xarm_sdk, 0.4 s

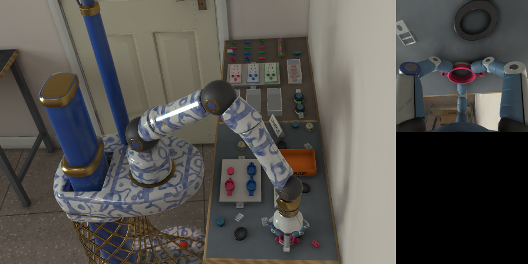R 508 -182 763, -1 0 -100, 82 -57 -1, 36, tips 0 -26 132, 22 12 132, -22 13 132. Base. Camera 447 -1066 2035, -14 73 -67, 99 10 -11
arm.set_servo_cartesian([508.4, -182.0, 763.1, -179.6, 0.0, 55.2])
arm.set_gripper_position(214)
arm.move_thumb(0.0, -26.4, 132.4)
arm.move_index(22.2, 12.5, 131.9)
arm.move_middle(-22.3, 13.2, 132.2)
base.move(0.0, 0.0, 0.0)

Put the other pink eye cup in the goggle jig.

arm.set_servo_cartesian([504.6, -176.8, 792.1, -179.6, 0.0, 58.2])
arm.set_gripper_position(128)
arm.move_thumb(0.0, -22.5, 131.0)
arm.move_index(17.4, 9.9, 129.9)
arm.move_middle(-16.9, 10.3, 129.4)
base.move(0.0, 0.1, 0.0)
